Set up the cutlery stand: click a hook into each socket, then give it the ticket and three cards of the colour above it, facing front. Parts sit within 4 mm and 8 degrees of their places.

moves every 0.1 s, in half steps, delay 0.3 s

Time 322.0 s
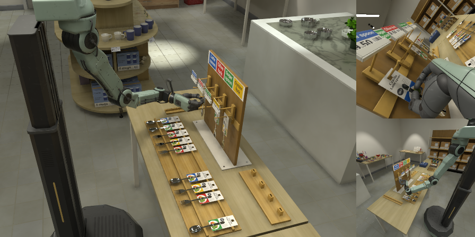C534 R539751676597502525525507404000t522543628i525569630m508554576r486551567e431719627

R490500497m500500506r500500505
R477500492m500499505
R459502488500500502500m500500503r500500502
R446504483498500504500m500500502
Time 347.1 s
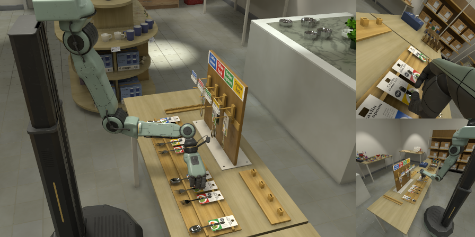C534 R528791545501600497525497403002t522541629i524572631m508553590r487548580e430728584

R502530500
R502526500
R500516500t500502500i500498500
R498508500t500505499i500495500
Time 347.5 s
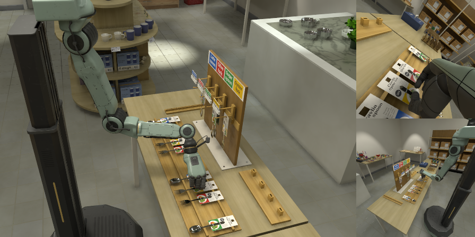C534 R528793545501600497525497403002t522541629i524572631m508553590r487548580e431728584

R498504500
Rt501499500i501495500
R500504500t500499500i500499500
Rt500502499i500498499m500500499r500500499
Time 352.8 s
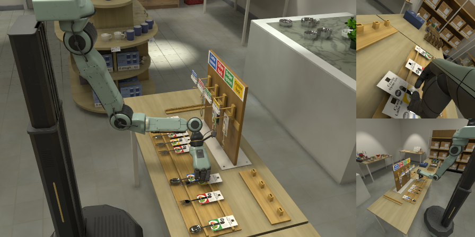C534 R534792558500600501521501402002t522541628i524571630m507552589r487548580e438725587

R500506500
Rt501500500
Rt501500499i500499500
Rt501502498i501498499m500500499r500500499
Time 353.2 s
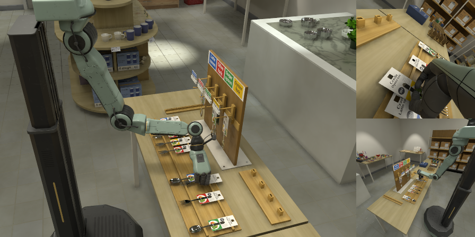C534 R535796558499600505521505402000t522544629i524569630m507552589r487548580e439725586

Rt501505498i501496498m501500496r500500496
Rt501506497
Rm500500496r500500496
R500496500i500495498m500500496r500500497
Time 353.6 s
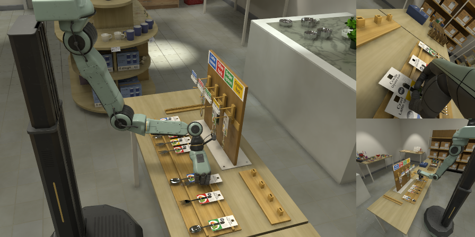C534 R535796558500600505521505402000t522544628i525568630m508552589r487548579e439725586

R500486502m500500496r500500497
R500462504502500496500m500500496r500501497
R499440506503502492500
R497442514504502482500i501495497m500500496r500501497
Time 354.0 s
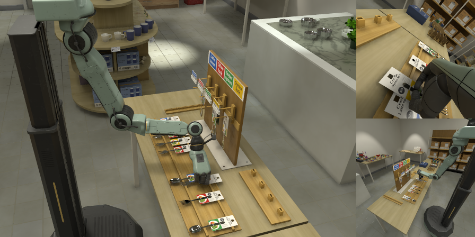C534 R535796558499600505521505402000t522544628i525568630m508552583r487549574e439725586

R498456522505500471500
R496464526507500465500m500501497r500501497
R497468528509502463500
R497470530509502463500
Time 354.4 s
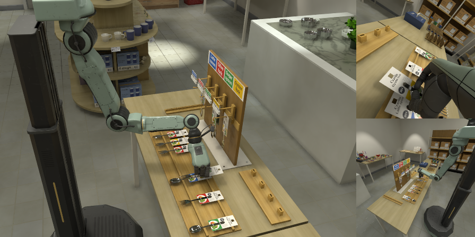C534 R535784560510599508521505402000t522544628i525568630m508553578r487550571e434727587

R497470530509502463500m500501499r500501499
R499472528508502461500
R499472528508502461500
R499472528509500463500
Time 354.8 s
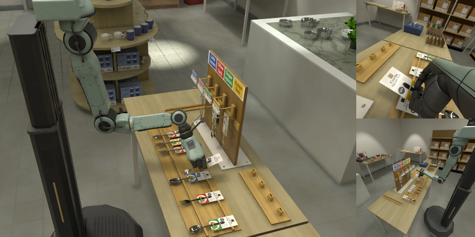C534 R535777567537592513522505403000t522544628i525568630m508554576r487551568e420730588

R499472530509500463500
R499474530508502461500
R499474528508502461500
R501474528508502461500
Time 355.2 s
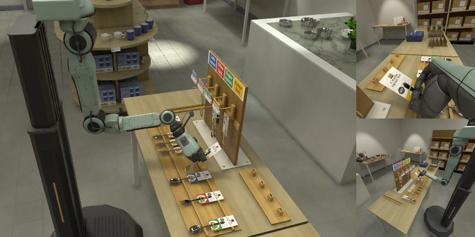C534 R536770574561577518522506403000t522544628i525568630m508554576r487551568e407731588

R501474528508502461500
R501476530509500463500
R501476530509500463500
R500476526509502465500
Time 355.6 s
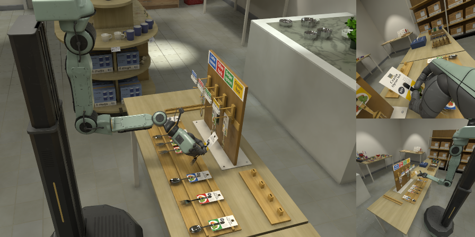C534 R537763580581554521522505403000t522544628i525568630m508554576r487551568e397731587

R500478526507502465500
R502478526507502465500
R504478526509502467500
R508480525507500469500
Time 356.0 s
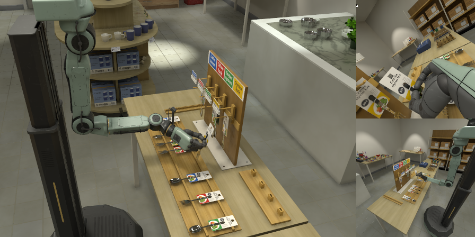C534 R537756587593529523523505403000t522544628i525568630m508554576r487551568e393731585

R518482524506500473500
R526486522504500482500
R528492517503500490500
R523496508
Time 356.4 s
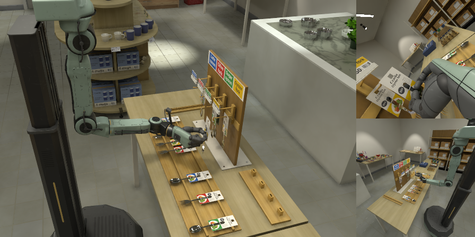C534 R539751592597505523523504403000t522544628i525568630m508554576r487551568e395731585

R512500503
R502500500
hold
hold
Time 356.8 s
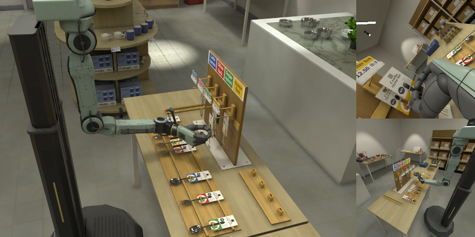C534 R545749596597498523523505403000t522544628i525568630m508554576r487551568e402731587

R510500501500494502500
R520502504498486502500
R533504509498488502500
R541508510
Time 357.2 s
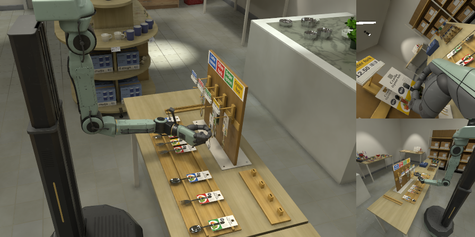C534 R545749596597498524524505403000t522544628i525568630m508554576r487551568e403731587

R549506513
R548506516
R535504511
R516502504
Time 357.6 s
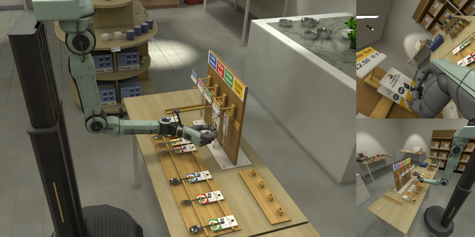C534 R552750598595499530530504405000t522544628i525568630m508554576r487551568e407731589

R504500502
R500500500
hold
hold
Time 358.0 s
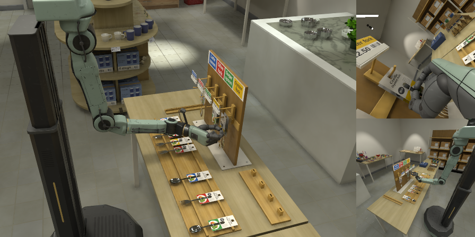C534 R559751600595500530530504405000t522544628i525568630m508554576r487551568e416731591

R500502500
R500504500500498500500t500504498i501496498
Rt500501499i500499499
Rt500499500i500501500
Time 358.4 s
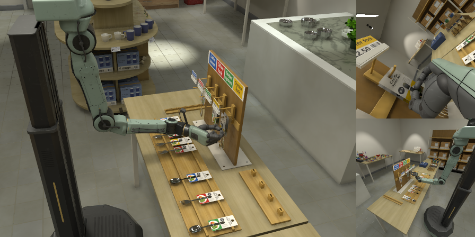C534 R559751600595500530530504405000t522544628i525568630m508554576r487551568e416731591

hold
Rt500499500i500502500
Rt500498500i499503500m500499506r500498505
Rm500499507r500499506
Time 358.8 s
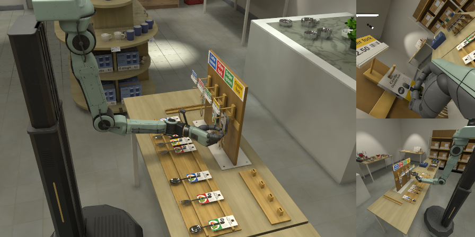C534 R559751600595500531531504405000t522543628i525568630m508554576r487551568e416731591

Rm500500507r500499506
R498500500m500501505r500499506
R488500497m500500503r500499506
R475500492m500500503r500499504
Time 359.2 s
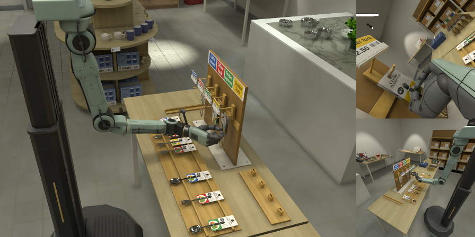C534 R559751600595500531531504405001t522542628i524571630m508553582r487550573e416731591

R459502486500500502500m500500503
R450506479498500504500r500500501
R459516472495502513500m500500502
R479526468492502523500
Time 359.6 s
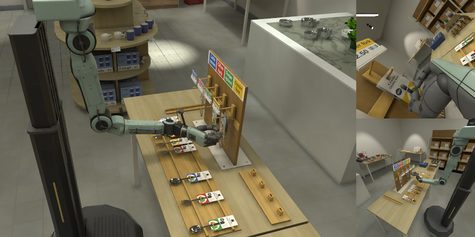C534 R555752599595500531531505405002t522541628i524571630m508553586r487549579e413731590

R495534468493500529500m500499501
R503538470491500529500m500499501
R507538471489500531500
R507538469489502531500
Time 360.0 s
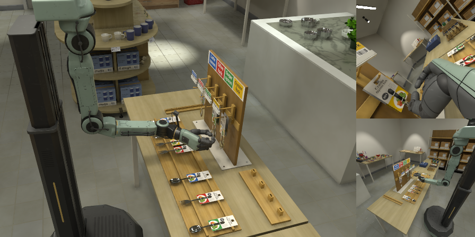C534 R548757592594514530530505405002t522541628i524571630m508553588r487549580e403731587

R507540469489502533500
R509542467489500535500
R507540463489500535500
R500536458487500537500
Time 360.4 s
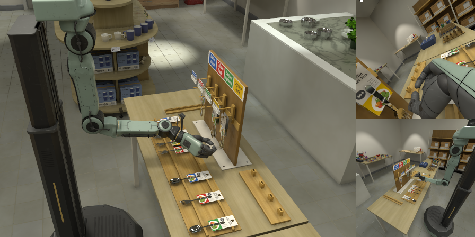C534 R549766585589537528528504404002t522541628i524571630m508552589r487549580e404731588

R495526450487500537500
R489518443487500535500
R482512439487502535500
R482508435487502535500
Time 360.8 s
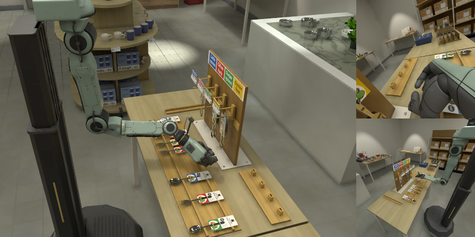C534 R550776577575561523527503404002t522541628i524571630m508552589r487549580e410731588

R480510434487500537500
R482510433489500537500
R482508433489502535500
R482508433487502535500
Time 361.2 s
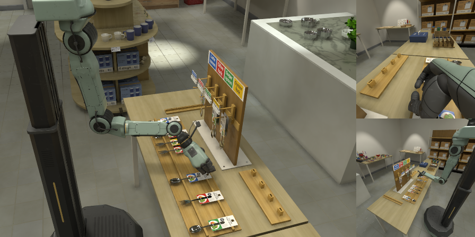C534 R545779562556581516526501403002t522541628i524571630m508552589r487549580e415731587

R480512434487500535500
R482512433487500535500
R482510433487502535500
R484510433487502535500
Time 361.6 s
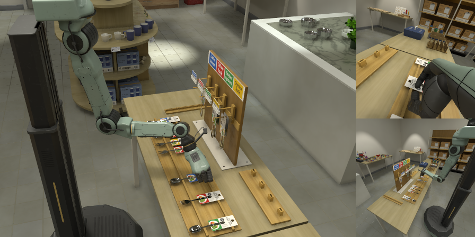C534 R540782547533594509526500403002t522541628i524571630m508552589r487549580e423729584

R485520445489500529500
R491534467494500519500
R497534484497500508500
hold
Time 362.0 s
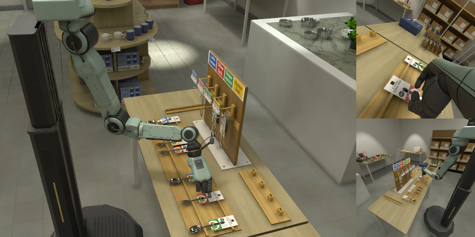C534 R535785532507600500526498403002t522541628i524571630m508552589r487549580e434727581

R498502500498500500500
hold
hold
R502516502500502500500
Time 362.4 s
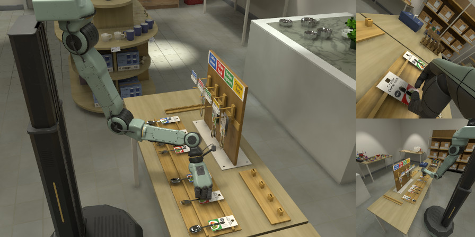C534 R534791529501600498526498403002t522541628i524571630m508552589r487549580e438725579

R502532502
R500530500
R500518500t500501500i500499500
R500508500t500505500i501496500
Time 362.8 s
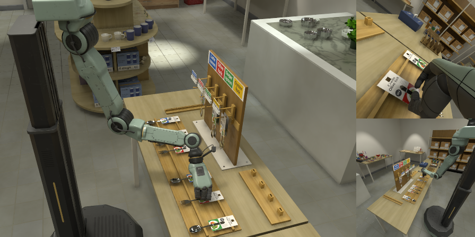C534 R534793529500600497525497403002t522541628i524571630m508552589r487549580e438725579

R500504500
Rt500499500i500496500
Rt500499500i499500500
Rt500501499i500499499r500500499
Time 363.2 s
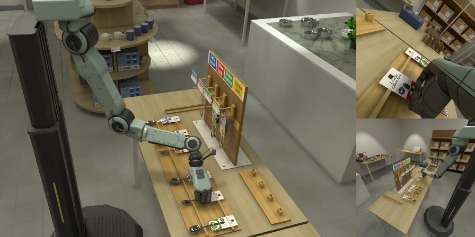C534 R534797529501600497525497403000t522543629i525569630m508552589r487549580e439724579

Rt501505498i501498499m500500497r500500497
Rt501506498i501496498m500500496r500500496
R498500500
R498496500m500500496r500500497
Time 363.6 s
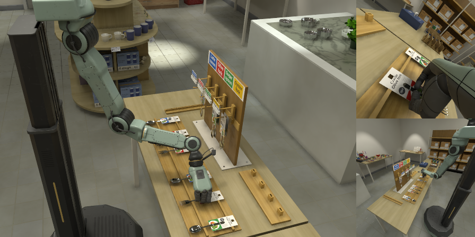C534 R534797529501600497525497403000t522543628i525568630m508552589r487549579e439724579

R500484502i501495498m500500496r500500497
R499458510502500496500m500500496r500500497
R496440524503500492500m500500496r500501497
R493444553504500482500
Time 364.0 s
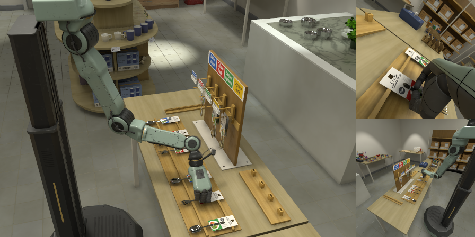C534 R534796529501600497525497403000t522544628i525568630m508553584r487549575e439725579

R491458579507500471500t500506497m500500496r500501497
R491468593511500465500
R491470597513500463500t501506497m500501497r500501497
R489472599513500463500
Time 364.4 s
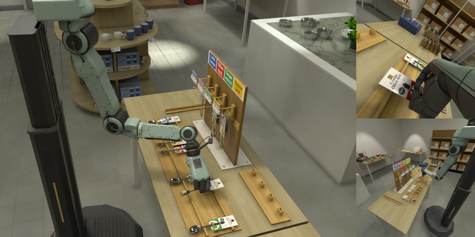C534 R533785537511599500525497403000t522544629i525568630m508553579r487550571e432727581

R491472599511500463500
R491474599511500463500
R491474601513500463500
R491476601513500463500
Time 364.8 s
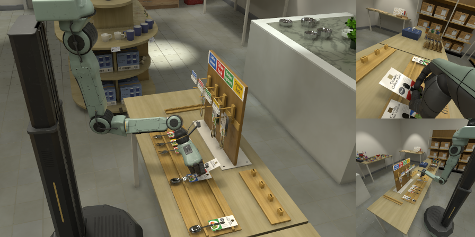C534 R532777559538592508524498403000t522544629i525568630m508554576r487551568e415731587

R491476601512498461500
R489474599512498461500
R489474597513498463500
R487474596513498463500
